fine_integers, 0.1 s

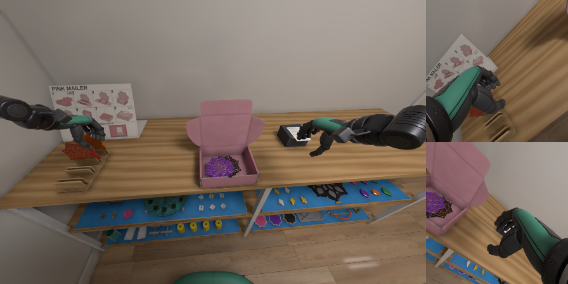R 468 -312 225, 20 4 -98, 96 18 20, 52, tips 15 13 124, 21 80 125, 4 81 125, -13 81 122, -27 83 109. L 509 431 198, 1 0 -100, -99 13 -1, 36, tips 15 -22 124, 21 -72 125, 4 -72 125, -12 -73 121, -28 -75 109. Base. Head 0 37. Camera 123 0 546, 74 0 -67, 0 -100 0
46763,-31195,22474,19193,23080,2384,5222,1484,1316,12411,2141,8002,12508,389,8073,12513,-1279,8135,12196,-2703,8283,10937,50948,43099,19802,-20743,23554,-76,3570,1513,-2156,12408,2100,-7211,12524,378,-7242,12515,-1228,-7285,12148,-2780,-7518,10924,0,0,0,8,6486

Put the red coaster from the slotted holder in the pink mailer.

46775,-31211,22464,19192,23080,2379,5225,1470,1318,12407,2143,8003,12506,348,8010,12582,-1277,8136,12196,-2705,8192,10933,51756,48403,19769,-21750,22626,-72,3602,1462,-2083,12385,2097,-7231,12527,380,-7260,12521,-1231,-7260,12151,-2773,-7503,10924,-2,-8,-1,18,6486
